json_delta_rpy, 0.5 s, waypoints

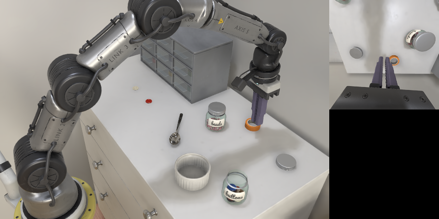R 487 -241 75, 7 -3 -100, 40 91 0, 6. Camera -191 -468 635, 61 49 -62, 62 -78 -1

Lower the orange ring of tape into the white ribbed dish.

{"arm": {"position": {"x": 46.3, "y": 11.5, "z": -29.1}, "rotation": {"roll": -0.8, "pitch": -1.2, "yaw": 3.6}, "grip": 0.10}}
